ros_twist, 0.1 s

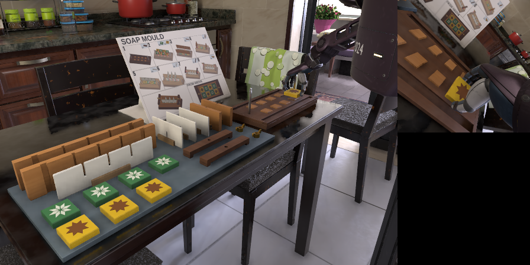R 47 -660 816, -1 -2 -100, 77 -64 1, 49, tips 13 9 105, 17 71 105, 3 71 105, -10 70 102, -23 68 92. Base. Camera 349 471 1166, 4 -91 -42, -100 -4 -1

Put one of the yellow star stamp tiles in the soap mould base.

twist: {linear: {x: 0.001, y: -0.003, z: -0.039}, angular: {x: 0.22, y: -0.06, z: 0.00}}
gripper: {position: 0.033}
thumb: {thumb_x: 0.009, thumb_y: 0.086, thumb_z: -0.030}
index: {index_x: 0.001, index_y: -0.049, index_z: -0.008}
middle: {middle_x: 0.004, middle_y: -0.022, middle_z: -0.002}
ring: {ring_x: -0.002, ring_y: -0.012, ring_z: 0.002}
little: {little_x: 0.000, little_y: 0.000, little_z: 0.000}
cmd_vel: {linear: {x: 0.000, y: 0.000}, angular: {z: 0.00}}
